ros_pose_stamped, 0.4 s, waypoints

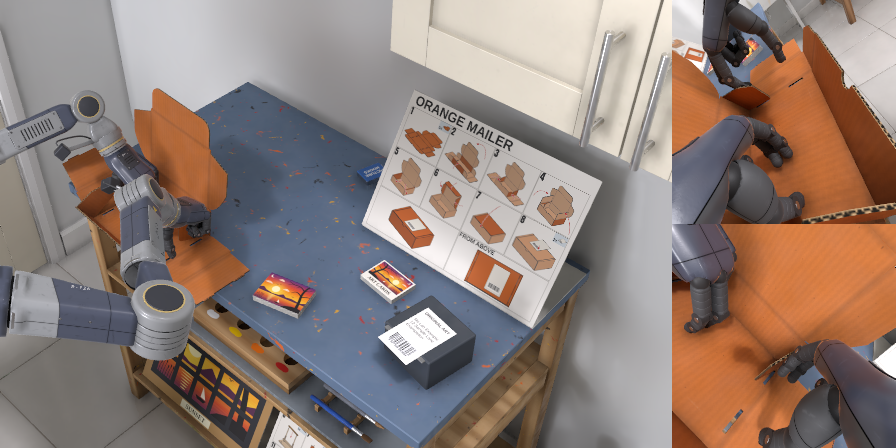R 568 -121 827, 0 4 -100, 99 17 0, 60, tips 15 9 125, 23 84 125, 6 85 126, -10 41 66, -22 39 59. L 588 50 797, 0 0 -100, -8 100 0, 38, tips 16 -21 124, 24 -75 125, 6 -72 124, -10 -40 65, -21 -39 58. Base. Camera -202 -1172 2039, 56 48 -68, 65 -76 0
right_pose: {position: {x: 0.5685, y: -0.1214, z: 0.8272}, orientation: {x: -0.646, y: -0.763, z: -0.014, w: 0.013}}
right_gripper: {position: 0.0601}
right_thumb: {thumb_x: 0.0155, thumb_y: 0.0092, thumb_z: 0.1246}
right_index: {index_x: 0.0233, index_y: 0.0838, index_z: 0.1253}
right_middle: {middle_x: 0.0062, middle_y: 0.0848, middle_z: 0.1257}
right_ring: {ring_x: -0.0099, ring_y: 0.0405, ring_z: 0.0657}
right_little: {little_x: -0.0216, little_y: 0.0387, little_z: 0.0593}
left_pose: {position: {x: 0.5878, y: 0.0500, z: 0.7972}, orientation: {x: -0.042, y: 0.999, z: 0.000, w: 0.001}}
left_gripper: {position: 0.0376}
left_thumb: {thumb_x: 0.0156, thumb_y: -0.0209, thumb_z: 0.1240}
left_index: {index_x: 0.0237, index_y: -0.0751, index_z: 0.1251}
left_middle: {middle_x: 0.0064, middle_y: -0.0719, middle_z: 0.1242}
left_ring: {ring_x: -0.0097, ring_y: -0.0401, ring_z: 0.0646}
left_little: {little_x: -0.0213, little_y: -0.0392, little_z: 0.0581}
base: {forward: 0.0000, left: 0.0000, turn_left: 0.000}

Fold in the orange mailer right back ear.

right_pose: {position: {x: 0.5919, y: -0.0748, z: 0.8072}, orientation: {x: -0.644, y: -0.765, z: -0.020, w: -0.018}}
right_gripper: {position: 0.0597}
right_thumb: {thumb_x: 0.0158, thumb_y: 0.0087, thumb_z: 0.1249}
right_index: {index_x: 0.0236, index_y: 0.0834, index_z: 0.1253}
right_middle: {middle_x: 0.0063, middle_y: 0.0846, middle_z: 0.1257}
right_ring: {ring_x: -0.0099, ring_y: 0.0407, ring_z: 0.0656}
right_little: {little_x: -0.0214, little_y: 0.0387, little_z: 0.0592}
left_pose: {position: {x: 0.5871, y: 0.0515, z: 0.7873}, orientation: {x: -0.042, y: 0.999, z: 0.006, w: -0.001}}
left_gripper: {position: 0.0327}
left_thumb: {thumb_x: 0.0155, thumb_y: -0.0238, thumb_z: 0.1236}
left_index: {index_x: 0.0235, index_y: -0.0718, index_z: 0.1252}
left_middle: {middle_x: 0.0064, middle_y: -0.0718, middle_z: 0.1251}
left_ring: {ring_x: -0.0097, ring_y: -0.0400, ring_z: 0.0606}
left_little: {little_x: -0.0203, little_y: -0.0392, little_z: 0.0551}
base: {forward: -0.0001, left: 0.0000, turn_left: 0.000}
